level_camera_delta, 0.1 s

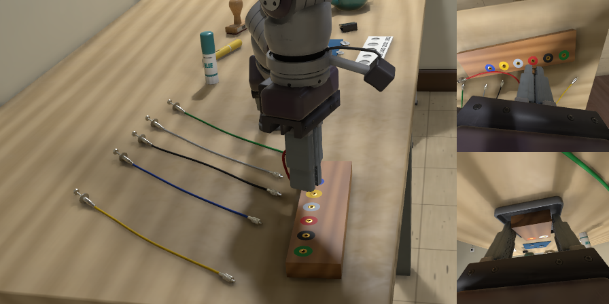R 47 464 1091, 6 79 61, -99 0 11, 63. L 48 409 753, -1 100 0, -54 0 -84, 6. Camera 489, -5 44 90, 99 10 0

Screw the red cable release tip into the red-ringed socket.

R501478496501496501512 L500500500500500500494
